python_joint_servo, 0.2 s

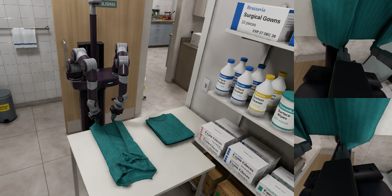R joints -9 43 43 95 54 17 -54, 305 -94 832, -23 21 -95, 13 -96 -24, 2. L joints -18 31 64 76 50 24 -33, 308 36 833, -22 -26 -94, -1 -96 26, 2. Torso joints 799. Base. Camera 1596 -488 1815, -73 48 -48, 49 86 10
right.servo_j([-0.164, 0.742, 0.752, 1.663, 0.935, 0.304, -0.934])
right.gripper.move(0.002)
left.servo_j([-0.313, 0.549, 1.122, 1.330, 0.881, 0.416, -0.581])
left.gripper.move(0.002)
torso.move(0.799)
base.move(0.000, 0.000, 0.000)

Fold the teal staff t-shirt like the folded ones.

right.servo_j([-0.166, 0.755, 0.757, 1.646, 0.941, 0.303, -0.940])
right.gripper.move(0.000)
left.servo_j([-0.310, 0.567, 1.125, 1.312, 0.885, 0.415, -0.589])
left.gripper.move(0.000)
